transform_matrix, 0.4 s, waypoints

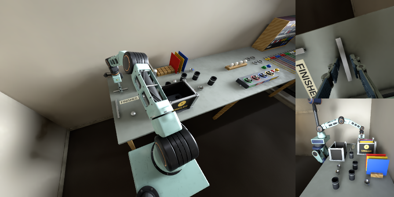R 679 131 25, 1 0 -100, 100 -1 1, 35. Base. Head -20 52. Camera -9 109 697, 58 -21 -79, -34 -94 0
matrix: 0.010 1.000 0.009 0.679 1.000 -0.010 -0.001 0.131 -0.001 0.009 -1.000 0.025; gripper: 0.035
base: 0.000 0.000 0.000
head: -0.351 0.908

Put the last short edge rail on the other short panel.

matrix: 0.018 1.000 0.014 0.679 1.000 -0.018 0.000 0.131 0.000 0.014 -1.000 0.024; gripper: 0.000
head: -0.349 0.908
